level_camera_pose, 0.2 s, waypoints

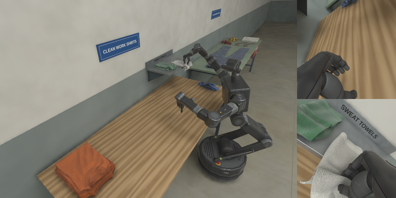R 388 682 1831, -5 100 5, -79 -7 61, 7, tips 15 26 125, 22 47 125, 4 48 126, -11 64 125, -28 91 109. L 263 913 1262, 0 100 0, -26 0 -97, 50, tips 15 -14 125, 21 -79 126, 4 -80 126, -12 -80 122, -27 -82 110. Base. Camera 1045, -3 53 85, 100 5 0
R597671708495600505421493561007t500500500i500500500m500500500r500500500l500500500 L566728565500600500474500403050t500500500i500500500m500500500r500500500l500500500 B500500500

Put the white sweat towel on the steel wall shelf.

R597672708498600502421497562000t501513497i499493498m500496498r500504501 L566728565500600501474500403050r500501500
